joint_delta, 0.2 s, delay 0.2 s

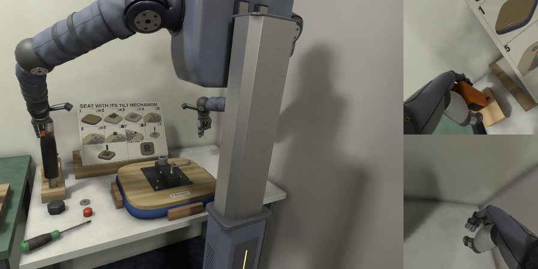R joints 25 22 -42 74 -3 -68 75, 578 -245 151, 0 0 -100, 81 -58 0, 16, tips 15 31 124, 24 63 125, 6 62 125, -10 40 66, -21 40 59. L joints 49 50 -81 48 95 -20 -12, 602 482 171, -1 -1 -100, -100 2 1, 66, tips 15 -6 124, 21 -87 126, 4 -87 125, -12 -88 122, -28 -90 109. Torso joints 926. Base. Camera -580 408 589, 82 -47 -31, -47 -88 8

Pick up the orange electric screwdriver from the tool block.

R500500500500500500500499t500499500i500500500m500500500r500500500l500500500 L489485513477516504471501t500501500i500499500m500501500r500500500l500500500 B500500500
